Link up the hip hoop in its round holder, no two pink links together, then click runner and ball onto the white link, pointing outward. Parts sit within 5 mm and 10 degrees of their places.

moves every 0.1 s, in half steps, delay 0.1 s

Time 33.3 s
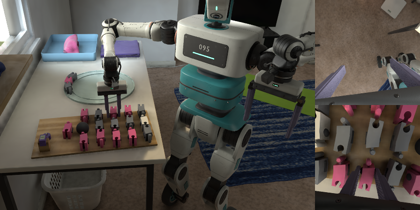C532 R454700545500600500402500482038e447618619 L591639444500600500423500563128e662572469

R500496500
R500478500
R500456500
R500442500
R497442505
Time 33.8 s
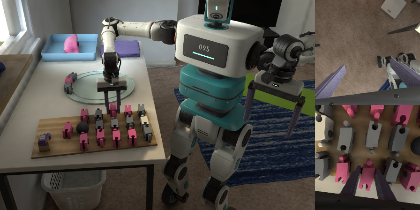C532 R454693545500600500402500482038e447617619 L591639444500600500423500563128e662572469

R483450525500504500500
R467462551500510500500
R453476575500516500500
R444488589500520500500
R442496594500520500500
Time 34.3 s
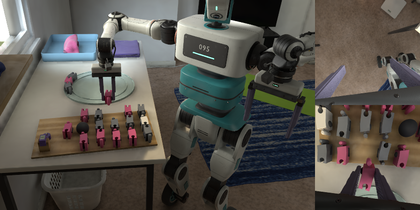C532 R446682558500600499400500491038e453612631 L591639444500600500423500563128e662572469

R442500594502520501500
R440500593502520501500e546490553
R440500593502520501500e545496546
R442500594502520501500
R442500594502518501500
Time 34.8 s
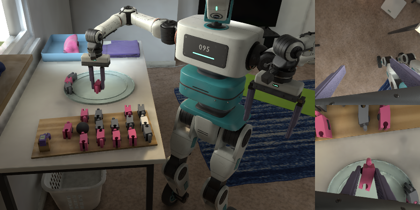C532 R430682584501600499400501510038e466609648 L591639444500600500423500563128e662573469

R440500593500518500500
R440500593500520500500
R442500594502520501500e515502511
R442500594502520501500e508502506
R440500593502520501500e502500501
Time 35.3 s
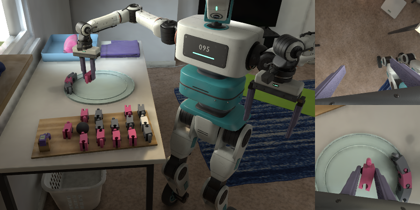C532 R414682609501600499404501528038e474607654 L591639444500600500423500563128e662573469

R441502596502520501500e498504499
R442502594501518503500
R441502591501518503500
R441510591502520501500
R442516588502520501500
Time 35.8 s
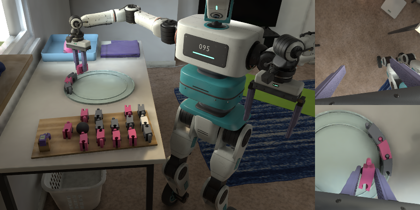C532 R398683635501600499411501545038e472608652 L591639444500600500423500563128e662572469

R451522574504516502500
R462522555504510502500
R477514529
R492506507502502501500
hold
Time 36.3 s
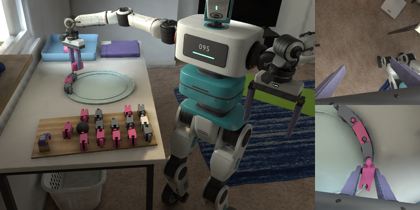C532 R389688650501600500416501554038e463610644 L591639444500600500423500563128e662572469

hold
R502504501499498502500
R504510500
R503516499
R500524500
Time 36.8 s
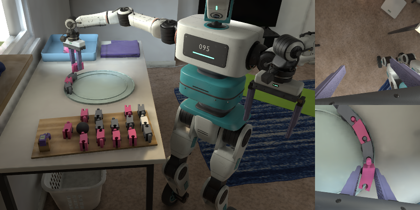C532 R389689650500600500416500554038e463610645 L591639444500600500423500563128e662572469

R498536499
R498544499
R498542499
R500532500
R500516500
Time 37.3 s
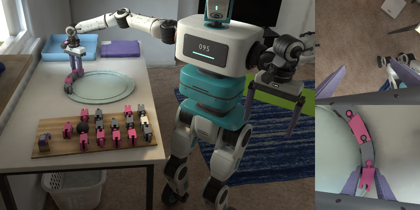C532 R389699650500600500416500554038e461611642 L591639444500600500423500563128e662572469

R500504500
hold
hold
R500502500500500500512
hold
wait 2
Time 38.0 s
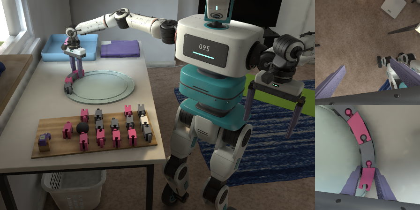C532 R389700650500600500416500554046e460611642 L591639444500600500423500563128e662572469

hold
hold
R501482498
R501448498
R510428489500498500500e524492529
R524430469500496500500e536494537
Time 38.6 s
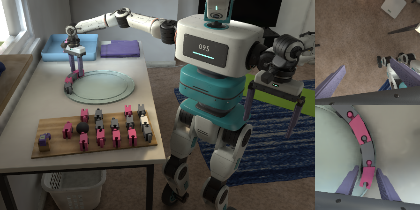C532 R389696650500600500416500554050e462610643 L591639444500600500423500563128e662572469

R537446447500492500500
R552466429500488500500
R559484419501486498500
R561496414499484497500
R562502412499484497500e520498514
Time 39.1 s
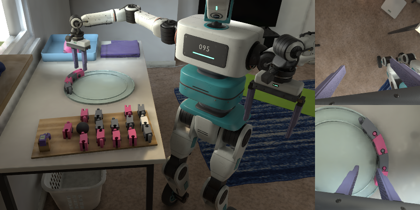C532 R400683635499600501411499546050e473608653 L591639444500600500423500563128e662572469

R562502412498486499500e518506513
R562500412498486499500
R562500412499484497500
R562502412499484497500
R560502411496484498500
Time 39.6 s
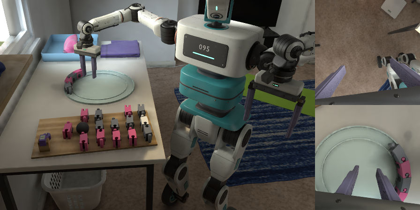C532 R416683611499600501406499533050e477607656 L591639444500600500423500563128e662572469

R559502413496486498500
R561500414499486497500e475510483
R561500414501484498500
R561500414498484499500
R561502414498486499500
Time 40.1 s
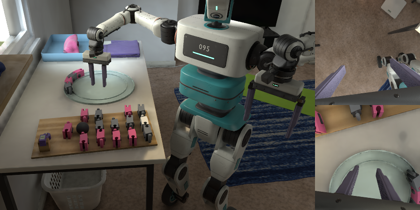C532 R433683587499600500402499519050e471608652 L591639444500600500423500563128e662572469

R561500414499486497500
R561500414501486498500
R559500413500486500500
R559500413498484499500
R559500413498484499500
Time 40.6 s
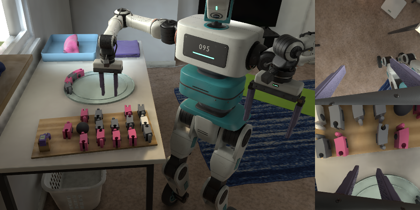C532 R449683564499600501400499506050e458611638 L591639444500600500423500563128e662572469

R561502414498484499500
R560502416500486500500e454512401
R560508416500486500500
R558516415498486499500
R551526425498486499500
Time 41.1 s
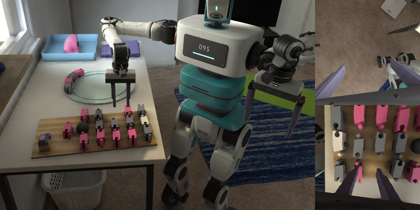C532 R466684540499600500400499491050e444615612 L591639444500600500423500563128e662572469

R541530442498490499500
R526522464498494499500
R512510484
hold
hold
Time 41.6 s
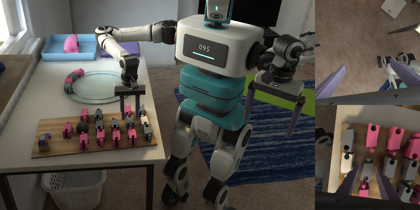C532 R475689527499600500401499483050e442619594 L591639444500600500423500563128e662572469

hold
R499524502
R499546502501498498500
R497548501
R498536499
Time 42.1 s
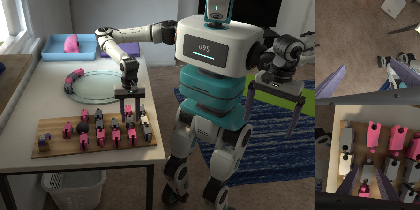C532 R475694527500600500402500483050e442621594 L591639444500600500423500563128e662572469

R500520500
R500506500
hold
R500500500500500500460
R500500500500500500460
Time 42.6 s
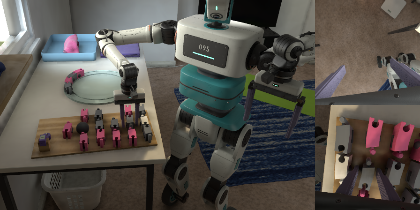C532 R475699527500600500402500482050e443624594 L591639444500600500423500563128e662572469

R500500500500500500460
R500500500500500500462
R500496500
R500478500
R500456500e496476503
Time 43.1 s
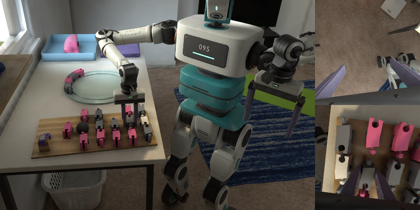C532 R475699527501600500402501482038e443623594 L591639444500600500423500563128e662572469

R500442500
R497442505500502500500
R485450526500506500500
R471462551502512501500
R458476573502518501500
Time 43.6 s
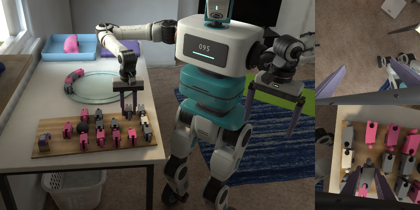C532 R473685531500600499401500486038e442617598 L591639444500600500423500563128e662572469

R451488588501520498500
R447496592501522498500
R447500592502522501500
R447500592502522501500
R446500594502522501500
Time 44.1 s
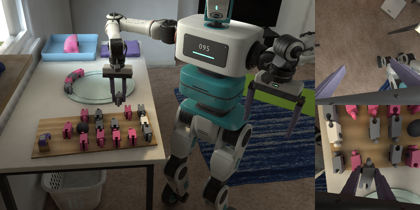C532 R459682555500600500400500505038e450613627 L591639444500600500423500563128e662572469

R446500594502522501500e563484586
R447500592500522500500e565490573
R447500592500522500500
R447500592502522501500
R449500593502522501500
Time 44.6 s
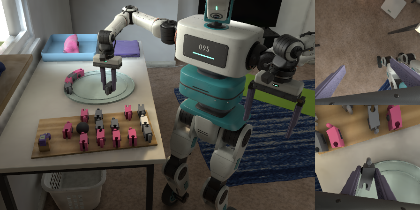C532 R445682580501600499403501526038e469608650 L591639444500600500423500563128e662572469

R447500592502522501500e550496535
R447500592502522501500
R447500592502522501500
R446500594502522501500
R447498592501522503500
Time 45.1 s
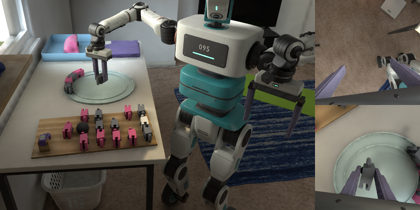C532 R431682606501600500411501546038e482606658 L591639444500600500423500563128e662572469

R447500592501522503500e514500507
R447500592502522501500e505504503
R447500592500522500500e500504500
R447500592502522501500e495502497
R447500592502522501500e486506493
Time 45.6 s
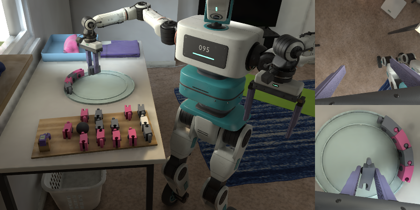C532 R416682631501600499423501563038e485606660 L591639444500600500423500563128e662573469

R447502592502522501500e475508488
R447510592502522501500
R449518589502520501500
R456522574502518501500
R467522555504514502500
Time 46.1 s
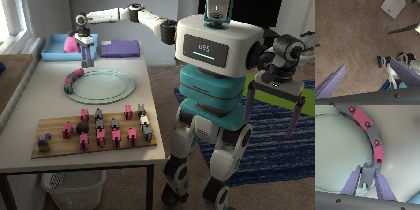C532 R402685656501600499437502578038e477608656 L591639444500600500423500563128e662572469

R482514529
hold
hold
hold
R500504500499500502500
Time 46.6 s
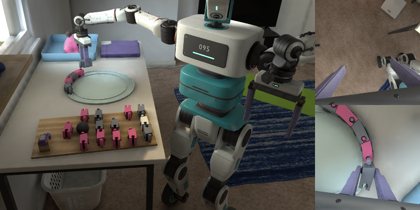C532 R399687662500600501440500580038e473609653 L591639444500600500423500563128e662572469

R503510499
R503518499
R501526498
R500536500
R498542499
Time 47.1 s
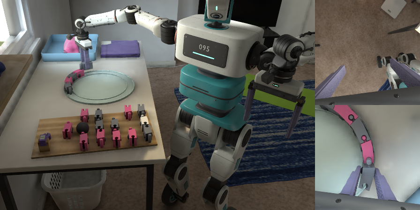C532 R400692661500600500441500580038e473609653 L591639444500600500423500563128e662572469

R498540499
R500532500e493510497
R500518500e497508501
Re500504500
hold
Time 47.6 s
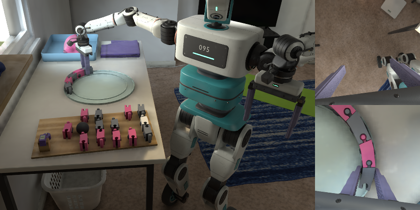C532 R399700661500600500441500580038e471611651 L591639444500600500423500563128e662573469

hold
R500502500500498500512
hold
hold
hold
hold
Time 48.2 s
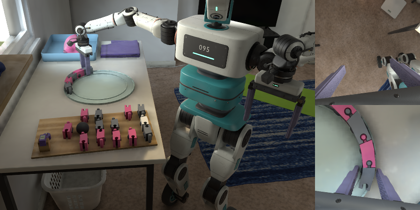C532 R399700661500600500440500580050e471611651 L591639444500600500423500563128e662573469

hold
R500480500
R500446500
R509428486500498500500
R524432465500490500500
R537448440500482500500e542490529
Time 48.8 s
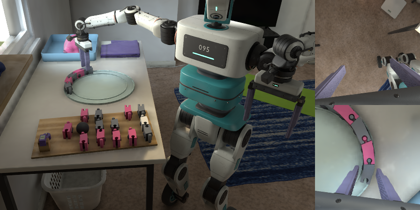C532 R400691660500600500439500579050e474609654 L591639444500600500423500563128e662573469

R549468421498476499500e543496527
R555484409498474499500
R558496406498472499500
R559500404499472497500
R559502404499472497500e516502508
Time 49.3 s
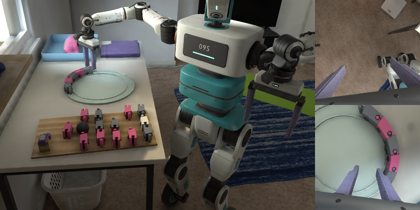C532 R413683639499600500423499564050e485606660 L591639444500600500423500563128e662572469

R559502404498472499500
R559502404498472499500
R561500405499472497500
R561502405499472497500e482504491
R560502407498474499500e478508490
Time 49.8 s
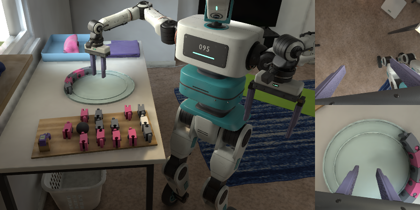C532 R429683614499600501409499542050e487605661 L591639444500600500423500563128e662572469

R560500407498474499500e471508486
R560500407499472497500
R560500407499472497500
R560500407498474499500
R559500409498474499500
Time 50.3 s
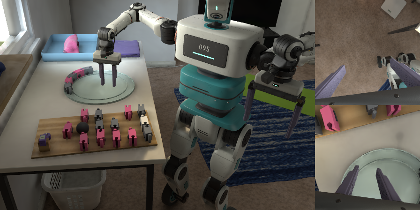C532 R445683588499600501402499517050e477607656 L591639444500600500423500563128e662572469

R561500409499472497500
R561502409499472497500
R559508409498474499500
R559518409498474499500
R554526419500478500500
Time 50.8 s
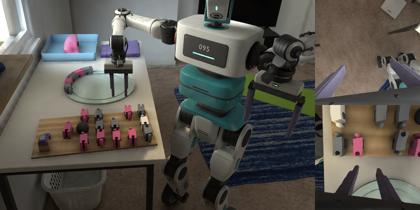C532 R462683563499600500400500492050e457611638 L591639444500600500423500563128e662572469

R543530438500482500500e457518419
R528524460498488499500
hold
hold
R500500500
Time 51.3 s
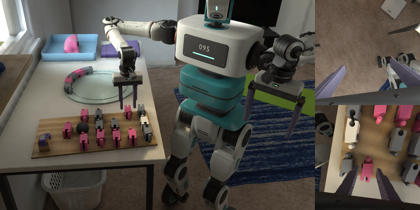C532 R471689549500600500402500478050e447615620 L591639444500600500423500563128e662572469

hold
R500512500
R499534502500498500500
R501548503
R502544501
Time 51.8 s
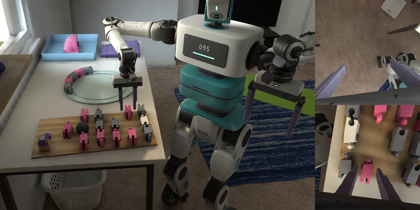C532 R471693549500600500403500478050e447616620 L591639444500600500423500563128e662572469

R500528500
R498512499
hold
R500500500
R500500500500500500460
R500500500500500500460
R500500500500500500460
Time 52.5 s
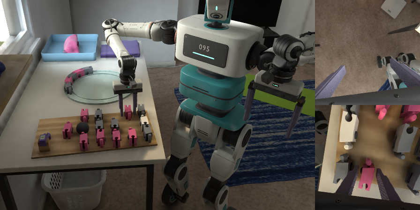C532 R471699549500600500403500477050e447618619 L591639444500600500423500563128e662572469

hold
R500500500500500500462
hold
R500488500
R500466500
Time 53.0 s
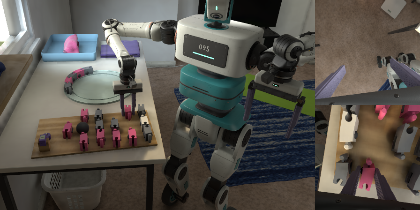C532 R471700549500600500403500477038e447618619 L591639444500600500423500563128e662572469

R500448500
R502442501
R491444514500504500500
R474454536500512500500
R458470560501522498500
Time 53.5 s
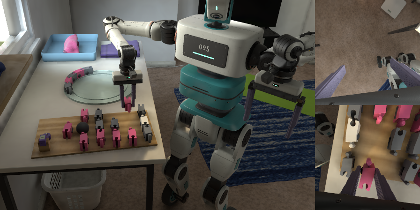C532 R471687550500600499402499478038e448615622 L591639444500600500423500563128e662572469

R447484579501528498500
R442492590500530500500
R440498593502532501500e573484588
R442500594502534501500
R443500592502534501500
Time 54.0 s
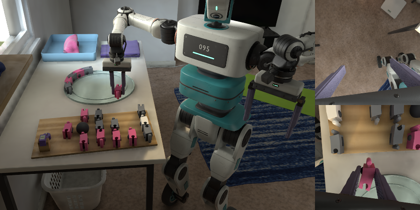C532 R457682571500600499400500504038e465609646 L591639444500600500423500563128e662572469

R444500593502532501500
R446500594502532501500
R447500597502534501500e557498534
R447500597500536500500
R450500596500536500500
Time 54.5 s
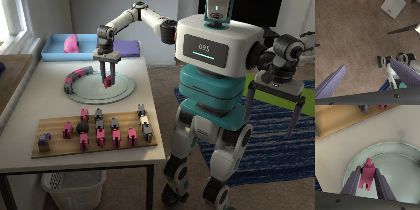C532 R442682597501600500406501535038e483606659 L591639444500600500423500563128e662572469

R452502597502536501500
R453500599502536501500e526498510
R454500600502536501500e521500508
R454500600502536501500e515500505
R457500599502538501500e505502503
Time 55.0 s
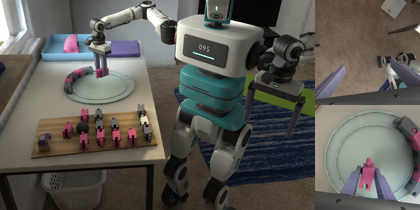C532 R428683624501600499424501565038e492605663 L591639444500600500423500563128e662573469

R459498600502538501500e504502502
R461500601502536501500e498500499
R466508599502536501500e487504496
R467514597502538501500e483510494
R471520588502534501500
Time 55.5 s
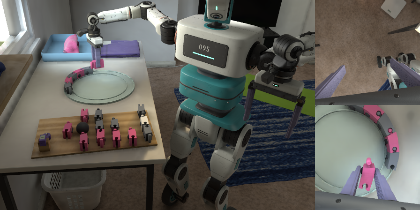C532 R418683652501600499451502587038e491606663 L591639444500600500423500563128e662572469

R477522571502528501500
R484518548504518502500
R492508521
R500502504502502501500
hold
